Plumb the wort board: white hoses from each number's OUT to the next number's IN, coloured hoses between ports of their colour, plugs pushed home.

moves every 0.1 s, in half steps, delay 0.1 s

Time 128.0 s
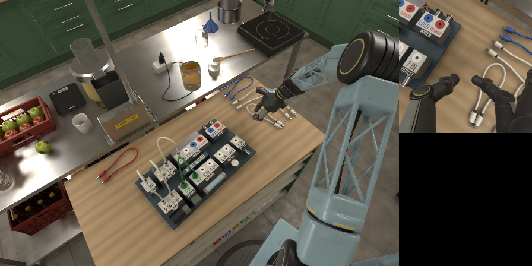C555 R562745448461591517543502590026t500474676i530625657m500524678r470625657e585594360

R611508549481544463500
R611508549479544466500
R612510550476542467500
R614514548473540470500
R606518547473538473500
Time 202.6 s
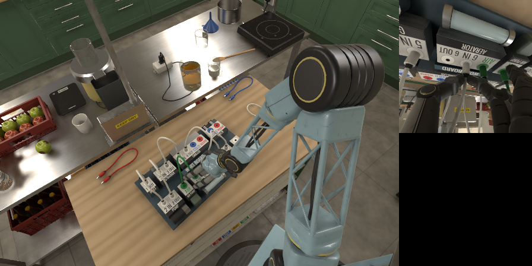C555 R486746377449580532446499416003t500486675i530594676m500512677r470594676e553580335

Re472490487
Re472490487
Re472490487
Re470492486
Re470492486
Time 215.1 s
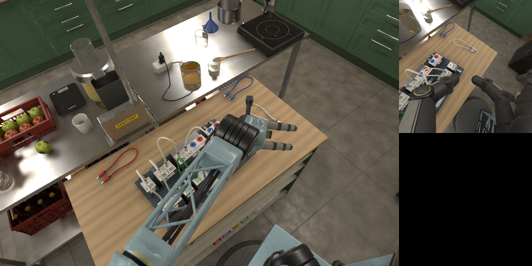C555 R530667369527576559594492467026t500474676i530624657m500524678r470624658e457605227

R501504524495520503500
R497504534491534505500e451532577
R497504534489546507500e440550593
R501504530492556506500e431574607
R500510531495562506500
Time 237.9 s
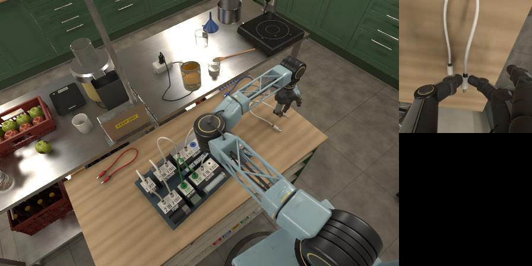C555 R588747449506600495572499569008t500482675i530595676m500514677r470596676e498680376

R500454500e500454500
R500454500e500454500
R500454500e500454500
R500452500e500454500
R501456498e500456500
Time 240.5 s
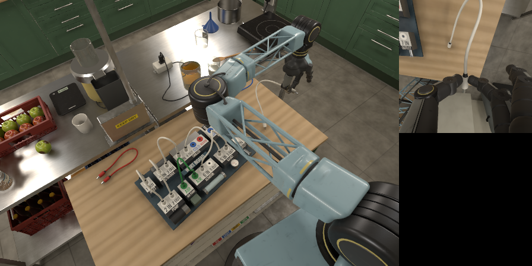C555 R588705449506600495572499569008t500482675i530594677m500514677r470595676e498638376

R501502498509490511500
R503506497516482518500
R503510500522476524500
R503516497525472529500e525478521
R503520497524470533500
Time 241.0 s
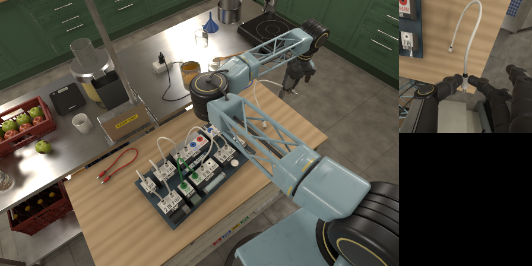C555 R588706449492599507562499579008t500482675i530594677m500514677r470595676e500633378

R500522497523470538500
R497524497522470539500
R494524495519468539500e574456549
R489522491516466540500
R480518486513466540500
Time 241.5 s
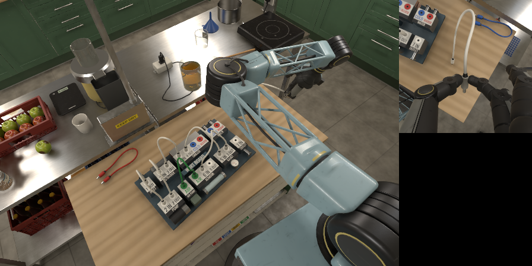C555 R587712449458589518538499593008t500482675i530594677m500514677r470595677e516625389

R471520481511466540500
R458516475508464540500
R449514473506462539500
R439508470502460538500
R429506469499458538500
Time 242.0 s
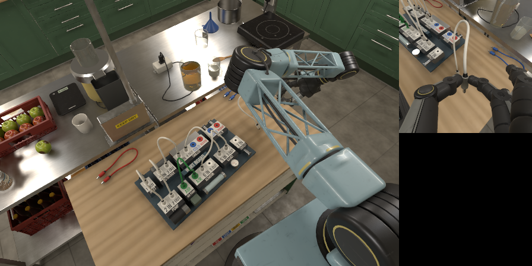C555 R578716444429570509511498599008t500482675i530594677m500514677r470595677e527627394

R423502467495458537500
R419498469495458537500
R415498468492458535500e636370531
R411498469490456534500e660372527
R402490470489452535500e644416521
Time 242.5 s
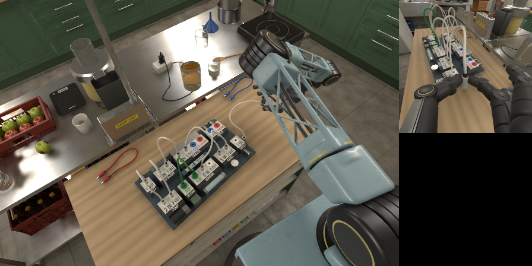C555 R558718434412543478476500597008t500482675i530594677m500514677r470595677e549610401

R391488468488446537500e606472513
R394492471487450531500e573508509
R414496475486462522500e539528507
R438500477487472515500e523536506
R447504479488476514500e515540504
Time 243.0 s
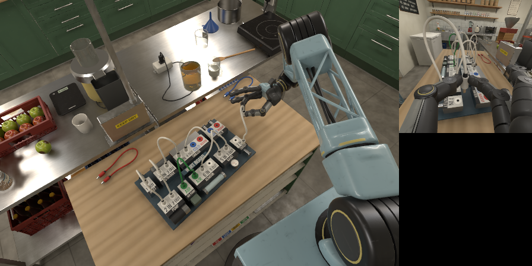C555 R535716426419516443442499582008t500482675i530594677m500514677r470595677e565611403

R453510481490480512500e517544504
R460512485491486511500e517538501
R478506492495492506500e514524502
hold
R498500499
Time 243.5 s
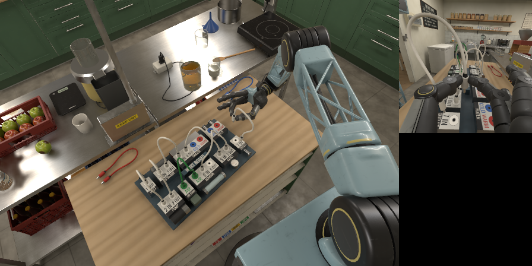C555 R526717423427505432432499573008t500482675i530594677m500514677r470595677e568618403

hold
hold
hold
hold
hold
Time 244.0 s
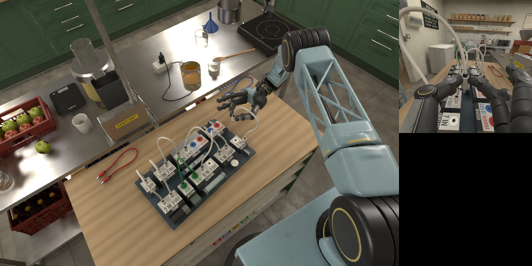C555 R526718422427505432432499573008t500482675i530594677m500514677r470595677e568618403

hold
hold
hold
hold
hold
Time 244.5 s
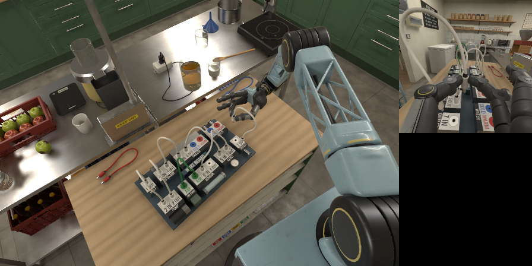C555 R526718422427505432432499573008t500482675i530594677m500514677r470595677e568618403

hold
hold
hold
hold
hold
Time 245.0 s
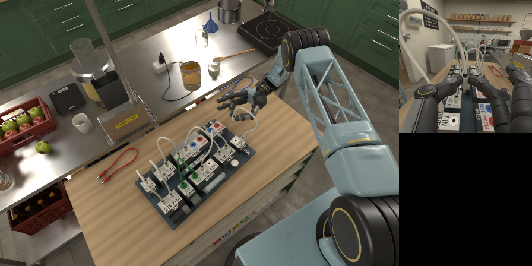C555 R526718422427505432432499573008t500482675i530594677m500514677r470595677e568618403

hold
hold
hold
hold
hold
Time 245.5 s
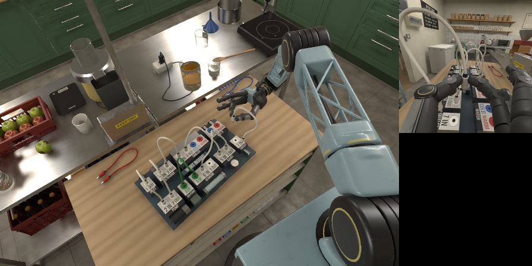C555 R526718422427505432432499573008t500482675i530594677m500514677r470595677e568618403

hold
hold
hold
R501516496498500499500e514514502
R502532494497500500500
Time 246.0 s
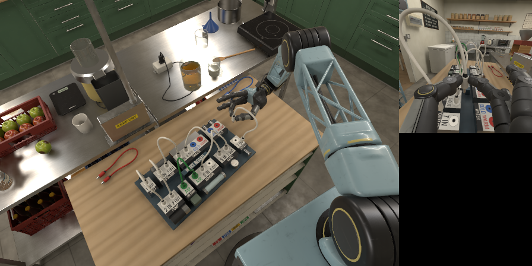C555 R526718422427505432432499573008t500482675i530594677m500514677r470595677e569619403

R502548494e528548500
R501556496
R502560494501500498500
R506558492505500497500
R510556485511502496500
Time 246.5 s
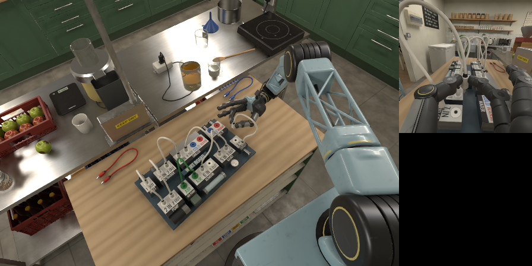C555 R526731421427505432432499573008t500482675i530594677m500514677r470595677e573630403

R515550479515502497500
R515542476518502497500
R512532479515500497500e506484500
R509518486510500498500
hold
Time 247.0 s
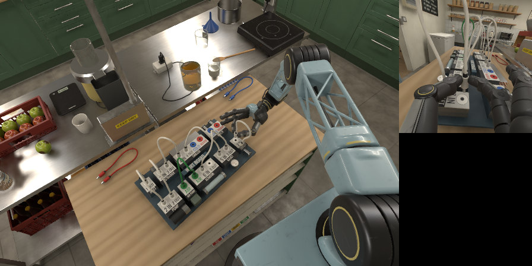C555 R530742416426515434433492573008t500482675i530594677m500514677r470595677e574632403

hold
hold
hold
hold
R500506500
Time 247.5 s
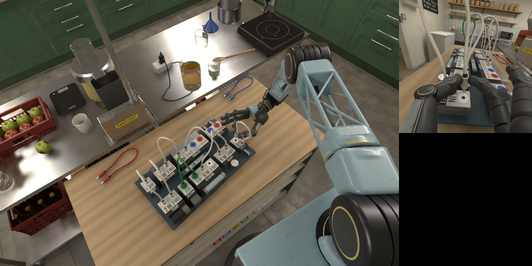C555 R530743416426515434433491573008t500482675i530594677m500514677r470595677e574631403

R498514499
R498520499
R497520500
R498518499
R498516499
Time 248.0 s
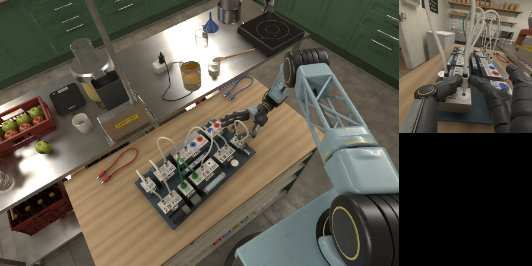C555 R529747415427515434432492573008t500482675i530594677m500514677r470595677e573636403

R500512500
R500512500
R500510503
R500508506501500498500
R500508506504500498500
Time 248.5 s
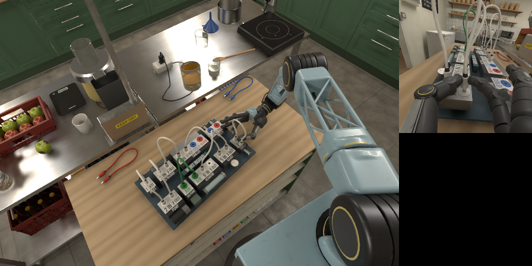C555 R530750416427516434432491573008t500482675i530594677m500514677r470595677e573639402

R499508504508500496500
R497510503514500496500
R497510503516502493500
R499516502512502495500
R500526503
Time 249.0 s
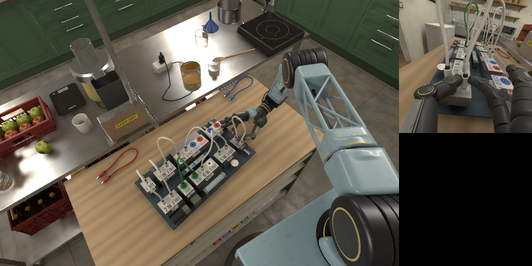C555 R530751416427524436432487573008t500482675i530594677m500514677r470595677e572634403

R499534504
R497534500
R498532499e503522497
R498528499e501514498
R497520497e498500499
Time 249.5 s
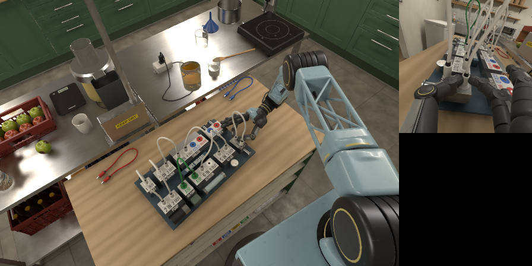C555 R530753417427523436432483572008t500484674i530594677m500515677r470594677e573637402

R498512496
R500512497
R500512497
hold
hold
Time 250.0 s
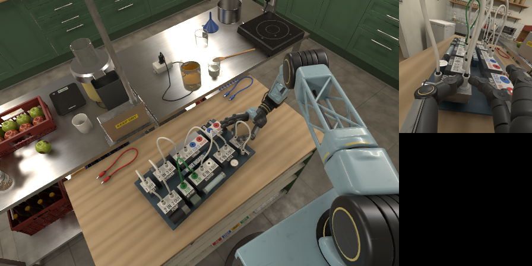C555 R529753417427524436432484572008t500484674i530594677m500515677r470594677e573636403

hold
R500504497
R500496497
hold
R500496500
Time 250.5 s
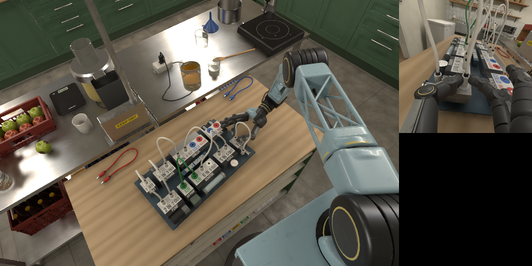C555 R529752416427525436432485572008t500484674i530594677m500515678r470595677e572634403

R500496500497502495500
hold
R500498500
R500498500497500497500t500523489m500463479
R500502500t500508497m500486495
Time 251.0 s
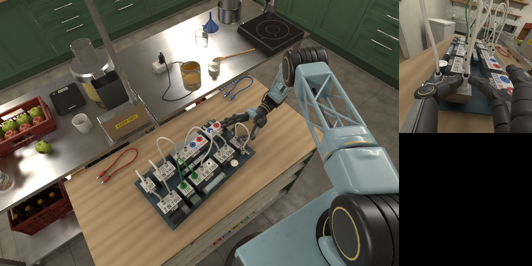C555 R529752416427525436432485572008t500483674i530594677m500515678r470595677e572634403

R500504500t500499500m500500501
R503502503497502497500m500501500
R508500506
R520492520t500500499m500500499
R535484527498502496500t500498499m500502499
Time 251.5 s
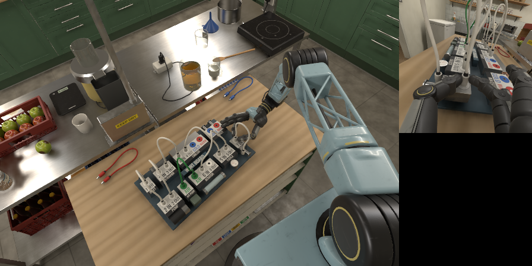C555 R531752418427525436432486572011t500482675i530594677m500516678r470594677e573635403

R543484510506506490500t500493501i500510495m500508500r500510495
R544490482514510483500t500491501i500517491m500509500r500517491e513416506
R546496458521514475500i500517490r500519489
R551500446523516472500t500495501i500516489m500504500r500516489
R553502443524514468500i500515489r500512491
